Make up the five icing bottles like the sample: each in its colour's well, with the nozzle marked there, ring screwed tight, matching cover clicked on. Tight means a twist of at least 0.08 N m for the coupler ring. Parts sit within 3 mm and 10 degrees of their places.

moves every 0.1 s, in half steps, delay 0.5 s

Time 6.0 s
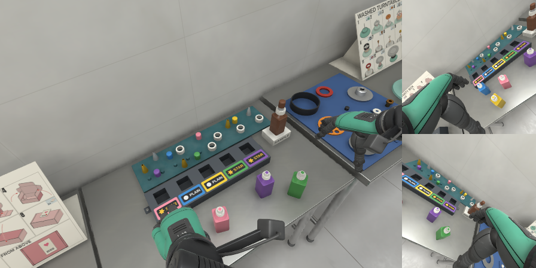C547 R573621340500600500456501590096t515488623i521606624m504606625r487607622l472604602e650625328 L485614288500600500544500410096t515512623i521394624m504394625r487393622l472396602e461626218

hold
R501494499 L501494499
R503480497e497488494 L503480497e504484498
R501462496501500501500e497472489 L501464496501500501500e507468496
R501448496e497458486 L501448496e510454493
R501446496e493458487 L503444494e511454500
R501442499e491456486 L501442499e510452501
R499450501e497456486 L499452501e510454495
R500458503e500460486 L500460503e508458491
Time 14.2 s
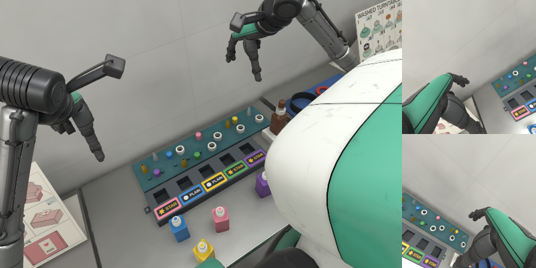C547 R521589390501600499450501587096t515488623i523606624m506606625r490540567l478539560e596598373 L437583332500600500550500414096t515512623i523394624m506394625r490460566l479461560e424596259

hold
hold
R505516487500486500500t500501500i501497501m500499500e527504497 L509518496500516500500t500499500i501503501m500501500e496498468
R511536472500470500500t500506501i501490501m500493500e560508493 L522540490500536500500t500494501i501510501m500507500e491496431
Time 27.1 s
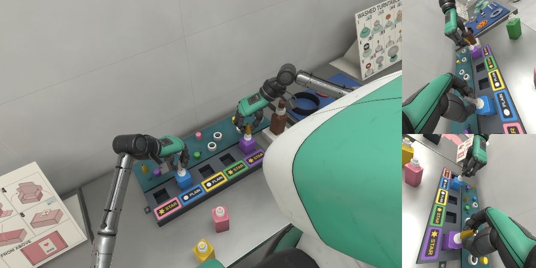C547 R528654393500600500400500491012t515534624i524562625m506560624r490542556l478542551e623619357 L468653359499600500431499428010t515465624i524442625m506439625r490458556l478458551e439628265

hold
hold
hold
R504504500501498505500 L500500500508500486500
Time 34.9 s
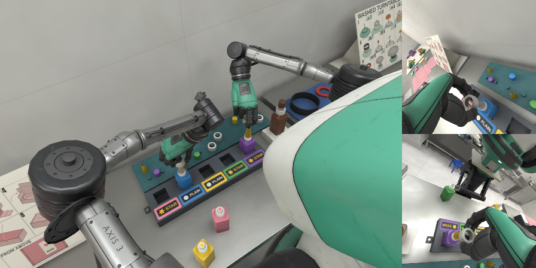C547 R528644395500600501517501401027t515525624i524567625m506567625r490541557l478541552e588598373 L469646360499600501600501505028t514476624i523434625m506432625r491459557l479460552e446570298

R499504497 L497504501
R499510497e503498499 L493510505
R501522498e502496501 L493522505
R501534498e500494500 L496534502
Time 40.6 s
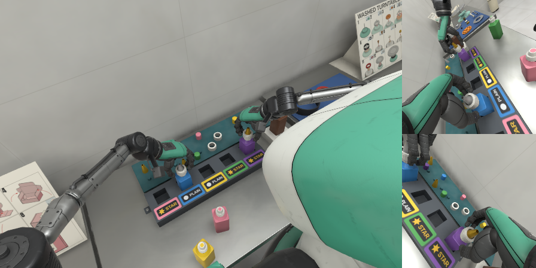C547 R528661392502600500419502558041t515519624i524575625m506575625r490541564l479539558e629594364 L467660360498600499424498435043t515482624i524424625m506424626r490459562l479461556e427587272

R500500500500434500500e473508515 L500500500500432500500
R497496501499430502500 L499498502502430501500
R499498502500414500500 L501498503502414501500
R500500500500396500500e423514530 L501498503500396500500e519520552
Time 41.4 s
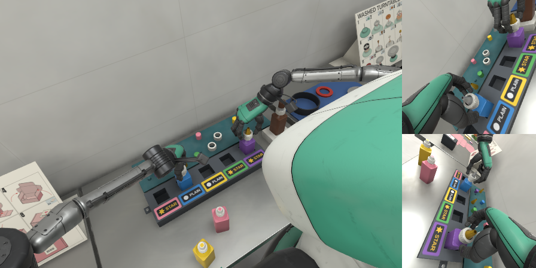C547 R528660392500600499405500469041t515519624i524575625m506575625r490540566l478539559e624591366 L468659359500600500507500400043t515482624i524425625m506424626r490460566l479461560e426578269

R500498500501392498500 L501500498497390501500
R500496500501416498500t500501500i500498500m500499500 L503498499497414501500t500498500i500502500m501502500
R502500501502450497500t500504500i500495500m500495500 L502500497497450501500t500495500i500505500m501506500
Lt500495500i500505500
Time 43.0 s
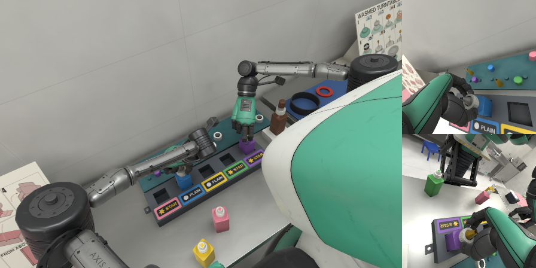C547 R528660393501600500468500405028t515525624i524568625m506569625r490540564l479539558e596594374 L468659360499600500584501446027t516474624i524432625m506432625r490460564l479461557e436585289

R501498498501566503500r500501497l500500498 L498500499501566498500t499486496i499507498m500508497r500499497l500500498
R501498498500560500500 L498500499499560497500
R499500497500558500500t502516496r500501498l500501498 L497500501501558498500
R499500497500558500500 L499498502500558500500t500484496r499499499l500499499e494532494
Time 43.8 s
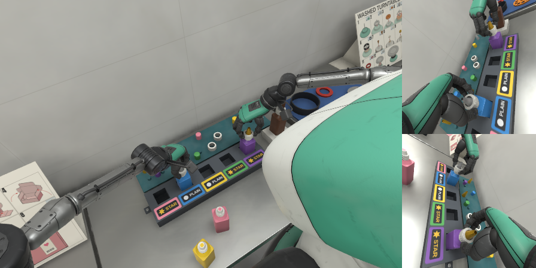C547 R529660392501600499400501509028t515525624i524567625m506568625r490541558l479540553e628589365 L468660360499600500467500405027t515475624i524433625m506433625r490459557l479460552e427575269

R498500499500590500500 L500500500500590500500
R500500500501604498500e446514527 L499500502500604500500
R498500499501616498500 L499500502500616500500
R498500499501624498500e398516538 L501500503500624500500e567514605
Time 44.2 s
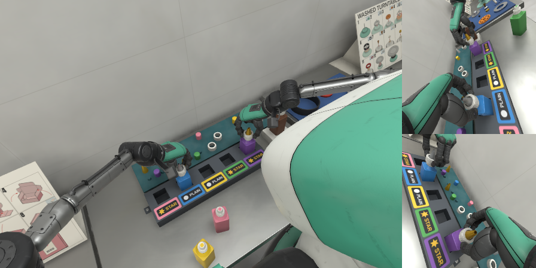C547 R529660392500600499412501548028t515525624i524567625m506568625r490542557l478541551e630589363 L467660360499600500432499426027t515475624i524433625m506433625r490458557l478459552e426582269

R498500499498626499500 L502500501500626500500
R500500500499612497500 L499500502499612502500
R499498497499592497500e415522511 L500500500498590503500e565496567
R499498497499560497500 L500500500498560503500
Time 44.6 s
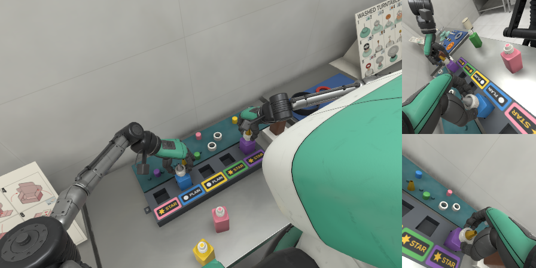C547 R528660392500600499460501592028t515525624i524567625m506568625r490542556l478542551e624592366 L467660360499600500401499483027t515475624i524433625m506433625r490457556l478458551e430591278

R499498497499528497500
Rt502514497i499493498m499493498r499501499
Rt502511498i499494499m499494499 L500498500501500503500
Rm500494498
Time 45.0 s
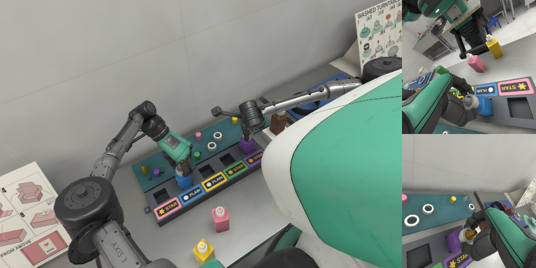C547 R528661392499600500539501592028t515525624i524567625m506568625r490542556l478542551e605596372 L468660360501600501420500560027t515475624i524433625m506433625r490457556l478458551e443594297

Lm500507498
Rt501505499i499497499m500497499 Lt500492498i500503499m500504499
R501500498500498500500t499500500i500500499m499500500 L498500499500498500500t500501500i500499500m500500499
R501500498500480500500t500499500i500501500m499501500 L498500499500482500500m500499500
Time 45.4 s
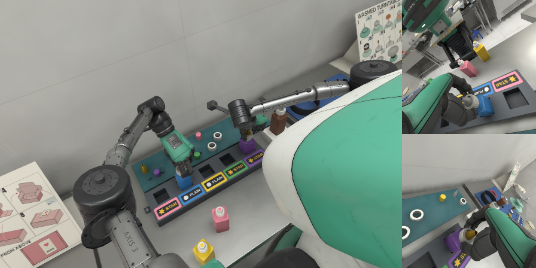C547 R528660392500600500556500583028t515525624i524567625m506568625r490543556l478542551e598598373 L468660360500600500433500574027t515475624i524433625m506433625r490457556l478458551e449593302

R501500498500456500500t500499500i500502500m500502500 L498500499500456500500t500502500i500499500m500499500
R500500500500426500500t500498500i500502500m500502500 L501500498500424500500t500502500i500498500m500498500e448500450
R500498500500398500500t500497500i500503500m500504500 L499500497500398500500t500503500i500497500m500497500
R503498499500380500500t500496500i500506500m500505500r500499502l500499501e606470475 L499498497500380500500t500505500i500494500m500494500r500501502l500501501e423492405
R504498498500374500500i500505500r500498506l501498506 L499498497500374500500t500503500r500502506l501502505
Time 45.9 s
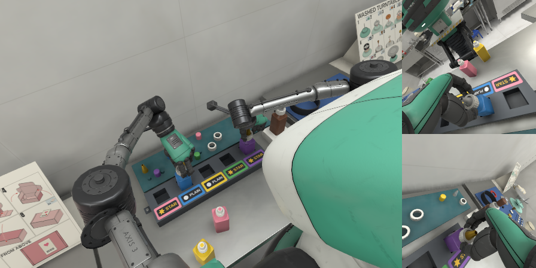C547 R528660392500600500555500584030t515523624i524568625m506569625r490543556l478542551e598598373 L468660360499600500432499573030t515476624i524432625m506432625r490457556l478458551e449593302

R503496499499380502500t500498500m501502500r500499505l500499504 L502498497503380499500t500502500r500502504l500502504e442478400
R503498499499392502500r500499503l500499503 L501498498503392499500r500503504l501502506
R502498501501402503500r501498503l501499503e542476478 L501498498503402499500r500502504e471456437
R501500503500418504500r500498504 L501500498501418498500l501500504
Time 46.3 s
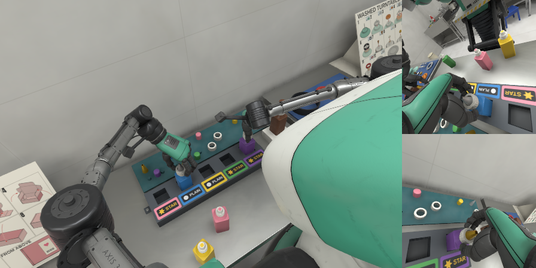C547 R528661392501600499500501600036t515521624i524571625m505572626r490543556l478542551e609595371 L467660360498600500403499524035t515479624i524429625m506428625r490457556l478458551e440593293

R500498504498432503500r500499503 L503498499501432498500l500500502e492450477
R502498504499442502500r500500502l500500502 L502500501500440500500r500499501
R501498503499442502500r500501501 L501500498502442501500r500499501e506440501
R502498501500442500500r500501501 L501500498500442500500r500499501
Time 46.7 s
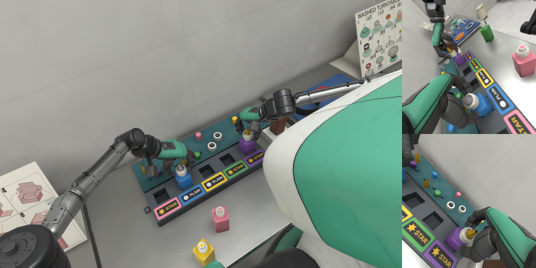C547 R528661391502600499427502569042t515519624i524576625m506575626r490541561l478540555e627590365 L467660360498600499416498446042t515482624i524425625m506424625r490460562l478461557e428589274

R500498500500442500500r500501501 L501498498500442500500r500500501
R500500500500442500500e480506511 L501500498500440500500r500500501
R497500501499440502500 L501498503502440501500
R499500502500430500500 L501498503500430500500
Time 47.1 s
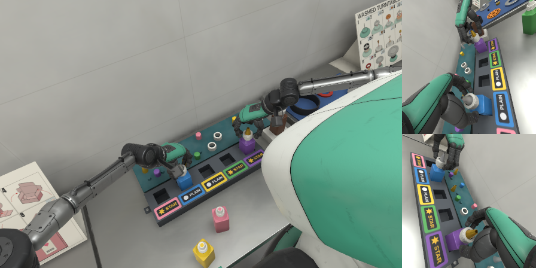C547 R529661392501600499404501527042t515519624i524576625m506575626r490539565l479539559e629587364 L467660360499600500450499413042t515482624i524425625m506424625r490460565l478461559e426579269

R500500500500408500500 L501498503500408500500e514520540
R500500500500388500500 L501498503500388500500
R499498502500378500500e391512530 L501500503502378501500e538516586
R499502502500374500500 L500502500499374502500
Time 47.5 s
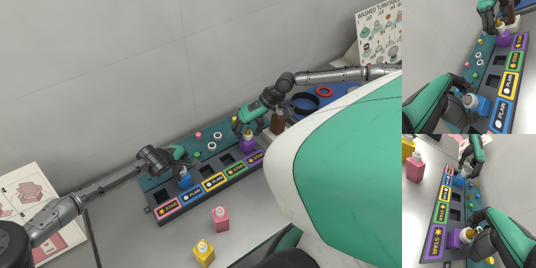C547 R529660392501600500401501487042t515519624i524576625m506575626r490540566l479539559e626588366 L468660359500600500489500401042t515482624i524425625m506424625r490460566l478461559e427574269

R496500502501374498500e378502516 L500500500499374502500e559526594
R498500499499382497500 L503500499497382501500
R500498500502404497500 L503500499497402501500
R500498500502432497500t500504500i500495500m500495500 L504500498497432501500t500496500i500504500m500505500
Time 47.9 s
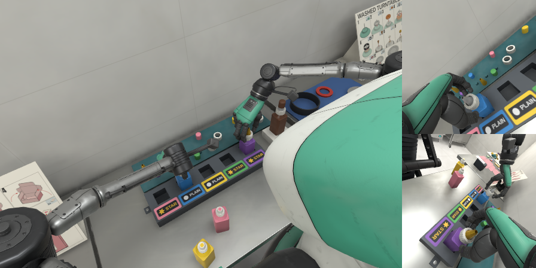C547 R528660392500600500431500428042t515519624i524576625m506575626r490540566l479539559e614591370 L468660360501600500553500415042t515482624i524425625m506424625r490460566l478461559e429578276

Rt500505500 L501498498497466501500t500495500e520506521
Rt500505500i500495500m500494500 L501500498i500504500m500505500
Rt500504500i499495500m500495500 Lt500496500i500504500m500505500
R502500501500510500500t500504500i500495500 L501500498500512500500t500496500i500504500m500504500
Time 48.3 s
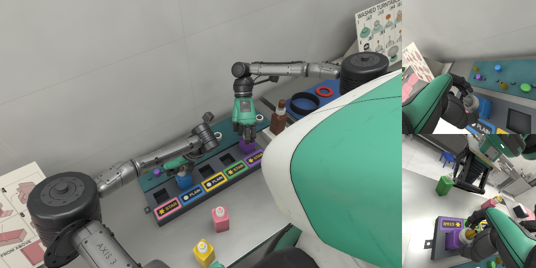C547 R528660393499600499508499400042t515519624i524576625m506575626r490540566l479539559e591593374 L468660360500600501599500484042t515482624i524425625m506424625r490460566l478461559e439584293

R502500501500534500500t500502499i500499499m500498499e524496502 L501500498500536500500i500504500m500501500
R503502499500564500500t501509498i499497499m500496498r500500498l500501499 L500500500500564500500t500496499i499501500m500502499
R503500499500594500500t502515496i499494498m500493497r500500497l501500497 L500500500500594500500t500489498i499503499m500505498r500500497l501499498e456472447
R503500499500616500500t502516496i499493498m499492497l501501497 L499500497500614500500t501484496i499506498m500508497
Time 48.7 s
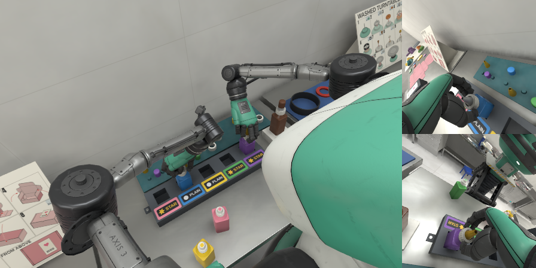C547 R528660393500600499529499404032t515523624i524570625m506570626r490540566l479539559e584593373 L468660360499600501600501506033t515477624i524429625m506430625r490460566l478461559e444586298

R503500499500626500500t502516496i499492498m499492497r500500497e619492485 L500500496500624500500r500500497l501500497e443472410
R503500499500626500500m500491497r500500497l501500498 L499500497501626498500t501484495i499508498m500510497r500500497l500500498
R501498498501624503500l500500498 L499500497501624498500t501484496r500500497l500500498e461478415
R501500498501614503500m500492498r500500497l500500498e594480469 L499500497501614498500t500484496r500500497l500500498e476472438
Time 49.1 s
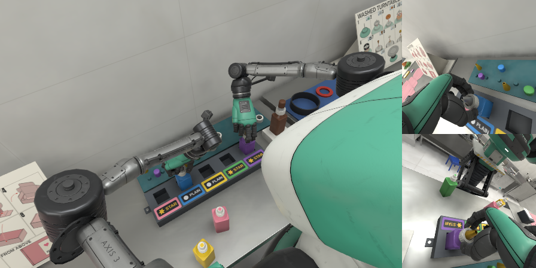C547 R528660393500600500499500400029t515525624i524569625m506568625r490540565l478539559e589593374 L468660360499600500597501475030t515476624i524431625m506431625r490460566l479461559e441585295

R501498498500590504500 L500500500501588498500r500500497l500499498e491468467
R501498498501566503500r500501497l500501498 L500500500501566498500
R501500498500556500500e529478486 L498500499501554498500m500509497r500499497l500499498
R501500498500552500500 L498500499501552498500
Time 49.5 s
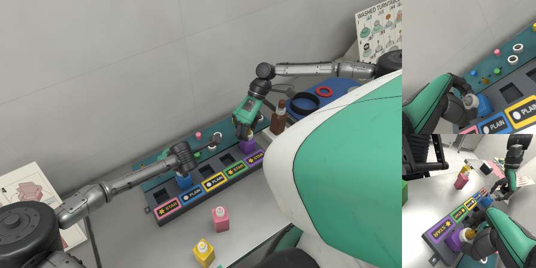C547 R528661393502600500423501436027t515526624i524568625m506568625r490540561l479540555e611592371 L468660360499600499543500410028t516474624i524432625m506432625r490460562l479460556e430579279

R501498498500552500500r499501498l500501498 L497498501500552500500e498504499
R501500498500554500500 L498498503500552500500r499499499l500499498e491540492
R499500497500554500500e505482496 L499498502500554500500e485568487
R499500497500554500500 L498498499501556498500
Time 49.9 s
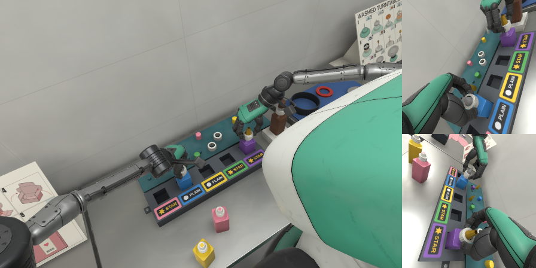C547 R528661392501600500401501490027t515526624i524568625m506568625r490541558l479540553e625588366 L468660360499600500485500401028t515475624i524432625m506432625r490460559l479459554e428573270

R499500497500556500500 L498500499501556498500r500498499
R500500500500568500500 L500500500500568500500
R500500500500582500500 L502500501500582500500
R500500500500594500500e460508521 L500500500500594500500
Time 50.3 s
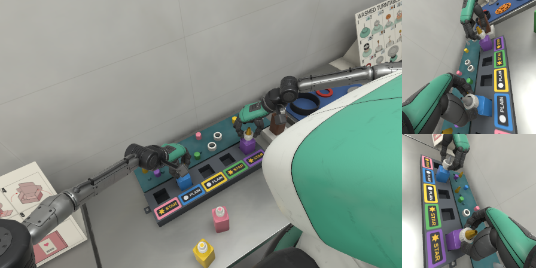C547 R529661392501600499404501527027t515526624i524568625m506568625r490542556l478542551e628585365 L468660360499600500451499413028t515475624i524432625m506432625r490459557l478459552e427574270

R498500499500608500500 L499500502500608500500
R498500499501620498500 L499500502500620500500e559518598
R497500501499626497500 L501500503500626500500
R498500499499622497500e386516527 L501500503499622502500
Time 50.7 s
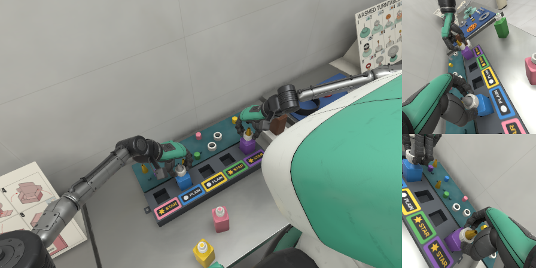C547 R529661392500600499424501566027t515526624i524568625m506568625r490542556l478542551e628584365 L467660360499600500418499442028t515475624i524432625m506432625r490457556l478458551e427586271

R499500497499602497500 L502500501499602502500
R499498497499576497500 L500500500499576502500
R499498497499542497500 L500500500501542503500
R499500497499516497500 L500498500500516504500
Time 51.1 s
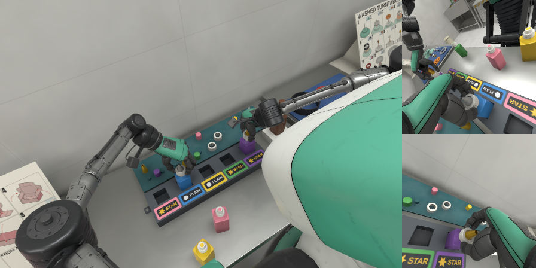C547 R528661392499600499492500600027t515526624i524568625m506568625r490542556l478542551e616587370 L467660360500600500401500516028t515475624i524432625m506432625r490457556l478458551e434592285

hold
R501498498
Lt500489497i500504499m500507498
hold
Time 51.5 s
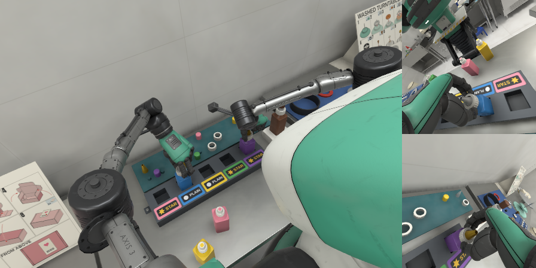C547 R528661392500600500553500584027t515526624i524568625m506568625r490542556l478542551e598590374 L468660360501600500431500572028t515475624i524432625m506432625r490457556l478458551e448594301

Rr500501500
Rt501507499i499497500m500496499 Lt500495499i500502500m500503499
R500500500500498500500t500499500i500501500m500501500r500499500 L500500500500498500500t500500501i499500500m499500500
R500500500499482502500r500499500 L500500500500482500500t500501500i499499500m500499500e491494492
R501500498499456502500t500499500i500501500m500502500 L501500498500456500500t500501500i500498500m500498500
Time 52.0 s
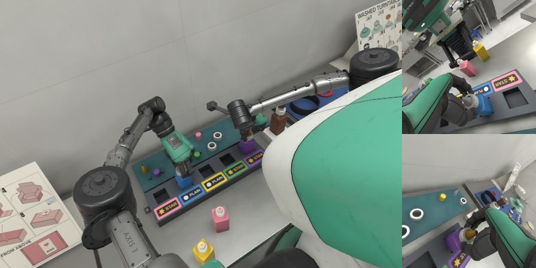C547 R528661392501600500556500583027t515526624i524568625m506568625r490542556l478542551e596591374 L467660360499600500433499574028t515475624i524432625m506432625r490457556l478458551e449594302

R501498498500424500500t500498500i500502500m500502500e561480494 L499500497500424500500t500502500i500498500m500498500
R501498498500398500500t500497500i500503500m500503500 L499500497500396500500t500503500i500497500m500497500e429498423
R501498498500380500500t500495500i500505500m500505500r500500503l500499501 L497498498502380501500t500504500i500495500m500495500r500501502l500501501
R503498499501374503500r500499504l501498505 L499498497502374501500r500502506l501502505e428484397
R503500499501382503500r500499507l500499504 L501498498501382498500t500502500i500498500r500501505l500502504
R503498499501394503500l500499503e565482470 L501498498502394497500r500501503l501502504
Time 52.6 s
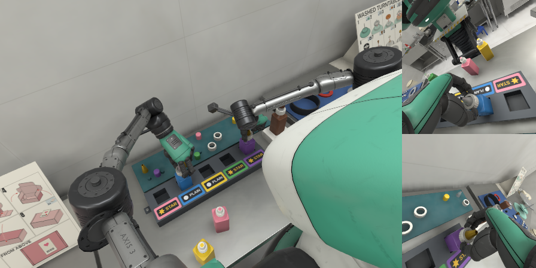C547 R528661392500600499544501590031t515524624i524570625m506569625r490541556l478542551e599590374 L468660360499600500423499564032t515477624i524430625m506430626r490457556l478458551e447593300

R502498501499404502500r500500504l500500502 L500498500503404499500r500502504l500501504e471462437
R501498503499418502500r500500502 L501500498503418499500e485448462
R501498503499430502500r500500502l501500502 L501498498503430499500l500499503
R500498504501438503500r500500502 L501498498500436500500r500500502l501500502
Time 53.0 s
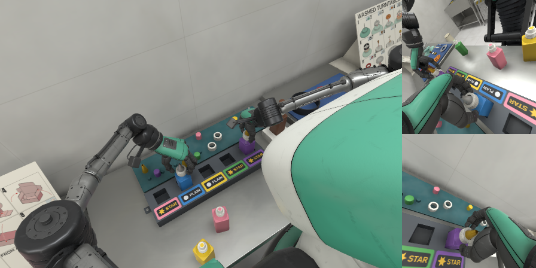C547 R528661392501600499467502594040t515519624i524574625m506574626r490541559l478540552e618586369 L467661360497600499400497491040t515480624i524425625m506425626r490458558l478459552e433592283

R501500503499440502500l500500502 L501500498500438500500e500468493
R501500503499440502500l500500502e493520505 L503498499500440500500r500499501
R499500502499438502500 L502500501500438500500r500499501
R500498500500436500500 L502498501500436500500
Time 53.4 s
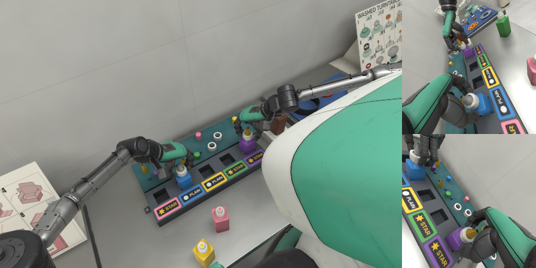C547 R529661392502600499415502552042t515518624i524575625m506575626r490540564l478540556e627583365 L467661360499600499429499430042t515481624i524425625m506424626r490461564l478461558e426584270

R500498500500434500500 L502498501500434500500
R500498500500420500500 L499498502502420501500
R499500502500402500500 L499500502502402501500
R497500501500386500500e407518530 L501500503500386500500e528524569
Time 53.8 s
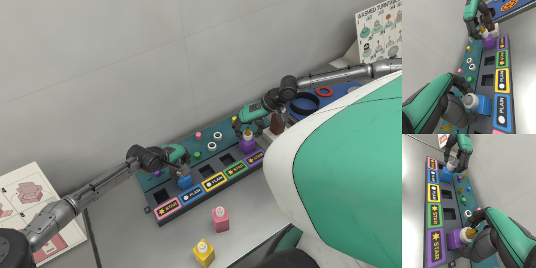C547 R529661392501600499401501511042t515518624i524575625m506575626r490540566l478540558e627583365 L468661359499600500465499406042t515481624i524425625m506424626r490461566l479461560e426577268

R497500501500378500500 L501500503499378502500
R497500501500374500500e380506521 L501500503499374502500e555522598
R500502500501374498500 L500500500499374502500
R499498502501388498500 L501500498497388501500
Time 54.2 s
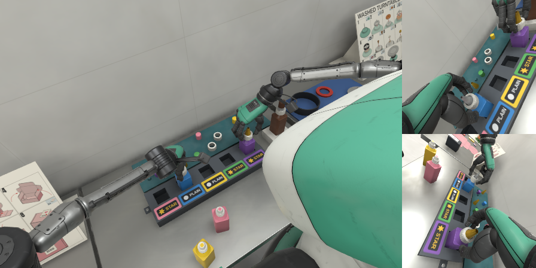C547 R529661392501600500407501464042t515518624i524575625m506575626r490540566l478540559e621588368 L468660360500600500513500401042t515481624i524425625m506424626r490460566l479461560e427580270

R499498502501410498500m500499500e420496498 L504500498497410501500t500499500m500501500e549526556
R500500500502444497500t500505500i500496500m500495500 L504500498497442501500t500495500i500504500m500505500
R502498501502476497500
Ri500496500m500495500 Lt500495500i500504500m500505500
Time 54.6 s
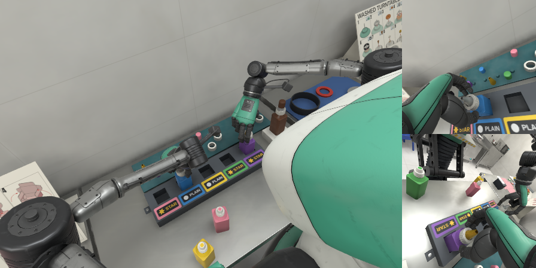C547 R528661393499600500464499407042t515518624i524575625m506575626r490540566l478540559e600591373 L468660360500600501582500443042t515481624i524425625m506424626r490460566l479461560e434585285

Rt500504500i500496500m500495500 L500500500t500496500i500504500m500505500
R500500500501516498500i500496500 L498500499500518500500t500496500i500504500
R500500500501542498500t500501500i500496500m500499499 L498500499500542500500t500499499i500499500m500501499
R503500499500574500500t500505499i499499500m500496498r500500499e561500502 L500500500500574500500t501493498i500501499m500503498r500500499l500500499e465476461
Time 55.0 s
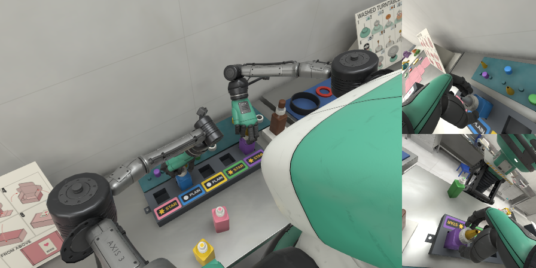C547 R528661393499600499527499404040t515519624i524574625m506574626r490540566l478540559e585591374 L468660360499600501600501503039t515480624i524426625m506426626r490460566l479461560e443590297

R503502499502602501500t501512497i499497499m500493497r500500497l500500498 L500500500500602500500t501486497i499505499m500506498r500500497l500500497
R503500499502620501500t502517496i499494498m500491497l501500497e612494493 L501498498500620500500t501483496i499507499m500508498l501500497e443468419
R503500499499626502500r500500497 L500500496500626500500r500500497
R503500499499626502500i499493498m500490497r500500497l501501498e618486475 L499500497500624500500t500484496i499508498m500510497r500500497l501499497e453476409
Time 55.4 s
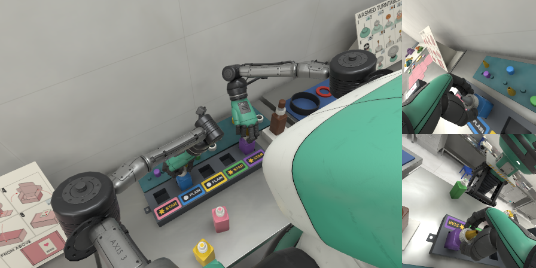C547 R528661393500600499526499403031t515523624i524569625m506569626r490540566l478540559e584591374 L468660360499600501600501501030t515476625i524431625m506431626r490460566l479461560e443590297

R503500499499624502500r500500497l500500498 L499500497501622498500
R500498500501608503500r500500497l500500498 L498500499501608498500r500500497e478468441
R500498500501586503500r500500497l500500498e554472478 L498500499501586498500m500509497r500500497l500500498
R501500498501568503500 L498500499501568498500
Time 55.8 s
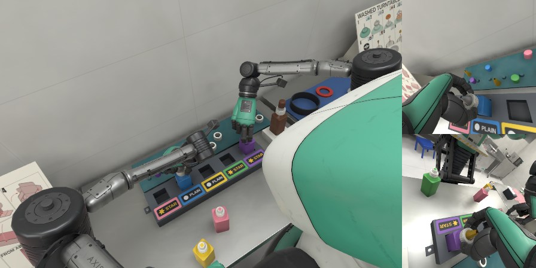C547 R528661393501600500462501407028t515525624i523568625m506569625r490540564l479540558e600591373 L468660360499600500580500440028t516474624i524431625m506431625r490460564l479461558e434585285

R501500498500560500500t501516496r500501497l500501498 L498500499499560497500r500499497l500500498e503474499
R501500498500558500500 L497498501499558497500
R501500498500560500500 L498498503501558498500e497526498
R501500498500560500500r500501499l500501499e513500494 L498498503503558499500r499499499l500499499e492562491
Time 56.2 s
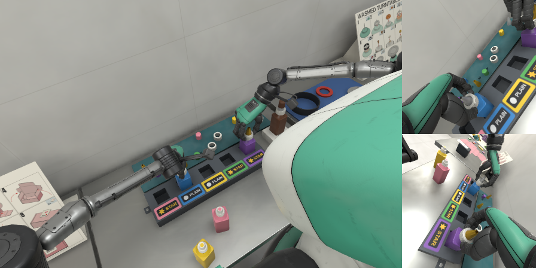C547 R529661392501600499406501467027t515525624i523567625m507568625r490540561l479540555e621588368 L468661360499600499509500400027t516474624i524432625m506432625r490460561l479460555e427580270

R499500497500558500500 L497498501500558500500e493574492
R500500500500560500500 L500498500500562500500e501572503
R500500500500572500500r499501499l500500499 L500498500500574500500t500484496r500498499l500499499e511572520
R500500500500586500500 L500500500501586498500
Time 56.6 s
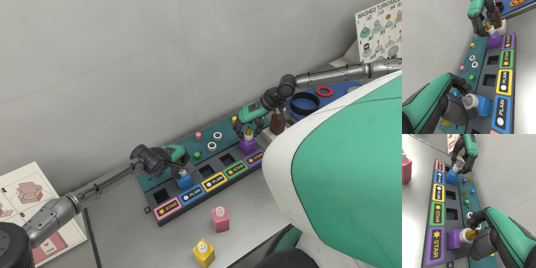C547 R529661392501600499401501512027t515525624i523567625m507568625r490541557l478541552e626583366 L468660360499600500465499406027t516474624i524432625m506432625r491459557l479460552e427575269

R498500499500598500500 L499500502501596498500
R498500499500610500500 L501500503502610501500e544516588
R497500501501622498500e400512537 L501500503501622503500
R499500502501626498500 L501500503499626502500
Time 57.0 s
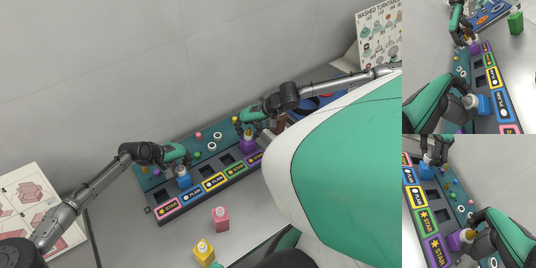C547 R529661392501600499414501551027t515525624i523567625m507568625r490542557l478542551e628583365 L467661360499600500430499428027t516474624i524432625m506432625r490459557l478459552e426588269

R498500499499618497500 L501500503499618502500e578490597
R499500497499598497500 L502500501499598502500
R499500497499570497500e436512507 L500498500500570504500
R501498498499536497500 L500498500500536504500
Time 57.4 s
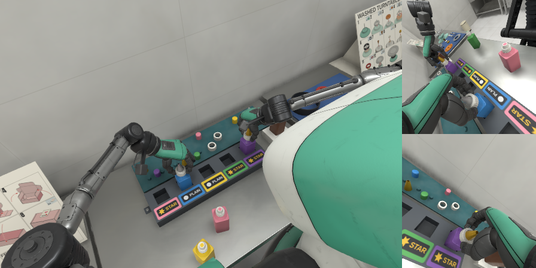C547 R529661392500600499464501593027t515525624i523567625m507568625r490542556l478542551e620586369 L467661360500600500401500487027t515474624i524432625m506432625r490457556l478458551e432597280

R501498498t501514496i500495499m499491497r500501500
Rt501511497i500496499m499493498 L498500499499502502500t498488497i499505499m500507498
R501500498500500500500i500497500 Lt498489497i499504499m500506498
Rt501511498
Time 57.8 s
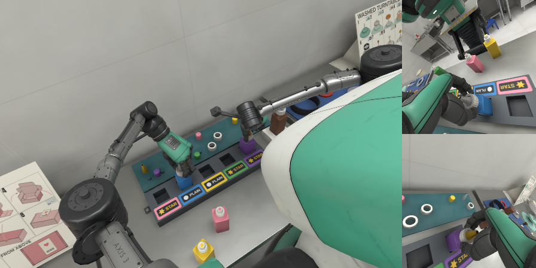C547 R528661392499600500542501591027t515525624i523567625m507568625r490542556l478542551e600590374 L467661360501600501422500562027t515474624i524432625m506432625r490457556l478458551e446596299

hold
Rt500506499i500498499m500496499 Lt500493499i500503500m500504499
R500500500500498500500t500501500i500499500m500499500 Lt500499500i500501500m500501500
R500500500500488500500t500499500i500501500m500501500 L502498501500488500500t500501500i500499500m500499500
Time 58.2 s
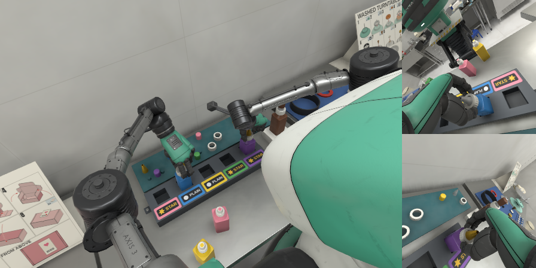C547 R528661392500600500556500583028t515525624i524567625m506568625r490543556l478542551e596590374 L467661360500600500433499574027t515474624i524432625m506432625r490457556l478458551e449596302

R500500500500464500500t500499500i500502500m500502500 L500500500500464500500t500501500i500498500m500499500e477498480
R501500498500436500500t500498500i500502500m500502500 L501500498500434500500t500502500i500498500m500498500
R501498498500404500500t500498500i500503500m500503500 L499500497501404503500t500502500i500497500m500497500
R501498498500384500500t499495500i500505500m500505500r500498502l501499502e602478478 L499498497500384500500t500506500i500495500m500495500r500502502l500501502e424498408
